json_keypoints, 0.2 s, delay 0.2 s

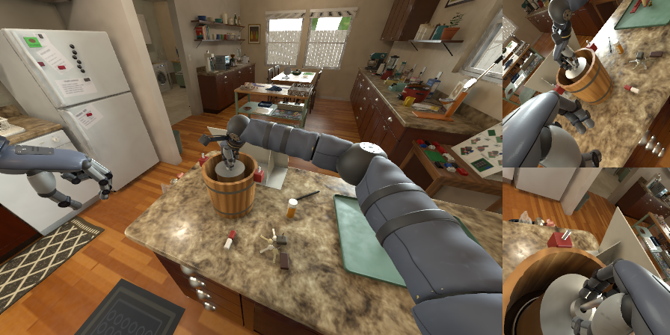R 680 12 1116, 1 0 -100, 96 29 1, 28, tips 15 25 124, 21 67 125, 4 68 125, -12 62 122, -27 64 110. L 419 300 1244, 0 0 -100, -62 78 0, 30, tips 15 -24 124, 24 -69 125, 6 -69 125, -10 -40 66, -21 -39 59. Base. Camera 137 -11 1511, 79 -10 -61, -12 -99 0
{"right": {"points": [678.7, 11.3, 1236.4, 657.0, 4.7, 1116.2, 702.5, 18.6, 1116.6], "thumb": [14.8, 24.9, 123.9], "index": [20.9, 66.9, 125.3], "middle": [4.2, 68.1, 125.3], "ring": [-12.4, 61.5, 121.5], "little": [-27.2, 63.7, 109.6]}, "left": {"points": [418.8, 299.9, 1363.9, 403.8, 319.3, 1243.9, 434.5, 280.4, 1244.0], "thumb": [15.0, -24.4, 124.3], "index": [23.7, -69.0, 125.2], "middle": [6.3, -68.9, 125.1], "ring": [-9.6, -39.7, 66.4], "little": [-21.5, -39.1, 59.3]}, "base": [0.0, 0.0, 0.000]}

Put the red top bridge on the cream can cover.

{"right": {"points": [673.6, -6.9, 1286.6, 633.9, -18.6, 1166.1, 715.8, 5.6, 1167.1], "thumb": [14.7, 6.0, 123.9], "index": [21.0, 87.2, 125.3], "middle": [4.2, 86.4, 125.4], "ring": [-12.4, 82.0, 122.5], "little": [-29.2, 89.2, 109.6]}, "left": {"points": [418.5, 300.1, 1364.1, 403.7, 319.3, 1244.1, 434.1, 280.8, 1244.2], "thumb": [15.3, -25.1, 124.3], "middle": [5.5, -68.4, 124.3], "ring": [-9.7, -40.2, 66.9], "little": [-21.4, -39.2, 59.3]}, "base": [0.2, 0.0, 0.000]}
